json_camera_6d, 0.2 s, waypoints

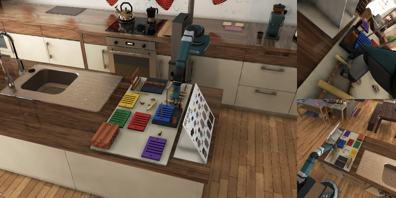R 205 33 1989, 7 74 66, -35 64 -68, 2, tips 18 33 106, 18 57 108, 7 45 63. Base. Camera 1227, -2 -81 -59
{"arm": {"position": [0.205, 0.033, 1.989], "rotation": [0.933, 0.188, -0.307, -0.354, 0.640, -0.682], "gripper": 0.002, "thumb": [0.018, 0.033, 0.106], "index": [0.018, 0.057, 0.108], "middle": [0.007, 0.045, 0.063]}, "base": [0.000, 0.000, 0.000]}

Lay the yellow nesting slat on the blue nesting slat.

{"arm": {"position": [0.205, 0.033, 1.989], "rotation": [0.933, 0.187, -0.308, -0.353, 0.640, -0.682], "gripper": 0.009, "thumb": [0.018, 0.028, 0.106], "index": [0.018, 0.063, 0.107], "middle": [0.007, 0.044, 0.064]}, "base": [0.000, 0.000, 0.000]}
